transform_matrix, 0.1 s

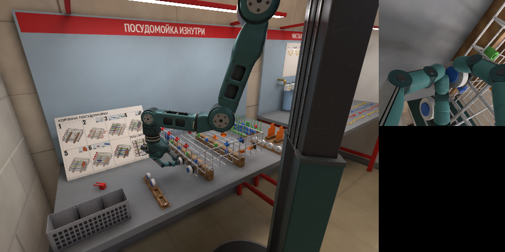R 377 -32 74, -41 -42 -81, -55 -59 59, 10, tips 0 -5 152, 21 12 152, -8 5 152. Base. Camera 105 633 505, 26 -90 -34, -96 -27 -4
matrix: 0.727 -0.552 -0.410 0.377 -0.687 -0.590 -0.424 -0.032 -0.008 0.589 -0.808 0.074; gripper: 0.010; thumb: 0.000 -0.005 0.152; index: 0.021 0.012 0.152; middle: -0.008 0.005 0.152
base: 0.000 0.000 0.000

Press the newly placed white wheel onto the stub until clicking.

matrix: 0.725 -0.553 -0.410 0.377 -0.688 -0.589 -0.423 -0.031 -0.008 0.589 -0.808 0.074; gripper: 0.000; thumb: 0.000 -0.004 0.150; index: 0.018 0.011 0.151; middle: -0.005 0.003 0.150
